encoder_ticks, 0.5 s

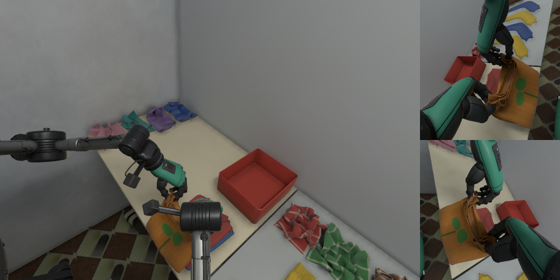R joints 38 37 -39 116 49 -85 11, 444 -98 173, -10 -9 -99, 76 64 -14, 3, tips 16 43 122, 21 61 125, 4 61 125, -12 57 122, -27 58 109. L joints 46 31 -49 114 45 -86 19, 442 39 174, -10 9 -99, -77 63 14, 3, tips 16 -42 122, 20 -59 125, 4 -60 125, -13 -55 122, -28 -57 109. Torso joints 310. Base. Camera 265 -292 707, 54 55 -63, 75 -65 8
2481,2472,1604,3371,2602,1077,2167,3,16,43,122,21,61,125,4,61,125,-12,57,122,-27,58,109,2567,2405,1488,3340,2562,1074,2266,3,16,-42,122,20,-59,125,4,-60,125,-13,-55,122,-28,-57,109,310,0,0,2048

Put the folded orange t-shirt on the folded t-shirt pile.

2505,2434,1579,3264,2587,1111,2118,0,17,56,117,20,50,121,4,57,123,-12,57,122,-27,58,109,2582,2371,1475,3230,2562,1112,2214,0,17,-55,117,20,-48,121,5,-55,123,-13,-55,122,-28,-57,109,310,0,0,2048
